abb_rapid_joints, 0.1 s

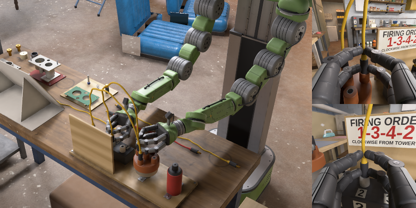R joints 2 26 20 48 86 -19 14, 838 -149 107, 97 25 3, 25 -97 0, 0, tips 19 -8 148, 18 8 148, -18 12 144, -18 -11 145. L joints -12 37 11 48 59 -12 36, 853 -4 150, 94 -35 3, -35 -94 -4, 1, tips 18 7 146, 18 -10 148, -18 -11 144, -18 13 145. Torso joints 586. Base. Camera 1765 708 1192, -65 -46 -60, -59 81 1
T_ROB_R: MoveAbsJ [1.6,25.7,19.8,48.4,86.0,-18.8,14.3], vmax, fine, tool0;
T_ROB_R: g_MoveTo 0.3;
T_ROB_R: Set_thumb [18.7,-8.0,147.6];
T_ROB_R: Set_index [18.4,8.3,147.6];
T_ROB_R: Set_middle [-18.4,12.2,144.2];
T_ROB_R: Set_ring [-18.4,-11.1,144.5];
T_ROB_L: MoveAbsJ [-11.8,37.5,11.4,48.1,58.7,-12.2,36.0], vmax, fine, tool0;
T_ROB_L: g_MoveTo 0.6;
T_ROB_L: Set_thumb [18.3,6.9,146.4];
T_ROB_L: Set_index [18.4,-9.7,147.6];
T_ROB_L: Set_middle [-18.4,-11.1,144.5];
T_ROB_L: Set_ring [-18.4,12.8,144.5];
Set_torso [586.2];
Set_base [0.0,0.0,0.0];

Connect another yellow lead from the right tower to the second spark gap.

T_ROB_R: MoveAbsJ [1.6,27.7,16.5,46.9,87.6,-18.6,12.2], vmax, fine, tool0;
T_ROB_R: g_MoveTo 0.2;
T_ROB_R: Set_thumb [18.6,33.1,115.1];
T_ROB_R: Set_index [18.4,-44.3,97.3];
T_ROB_R: Set_middle [-18.4,-34.5,106.2];
T_ROB_R: Set_ring [-18.4,35.3,106.5];
T_ROB_L: MoveAbsJ [-11.7,39.6,7.8,46.9,60.8,-12.0,33.4], vmax, fine, tool0;
T_ROB_L: g_MoveTo 0.0;
T_ROB_L: Set_thumb [18.4,-31.6,116.0];
T_ROB_L: Set_index [18.4,42.4,98.7];
T_ROB_L: Set_middle [-18.4,35.0,105.6];
T_ROB_L: Set_ring [-18.4,-33.8,106.5];
Set_torso [583.3];
Set_base [0.1,0.0,0.0];
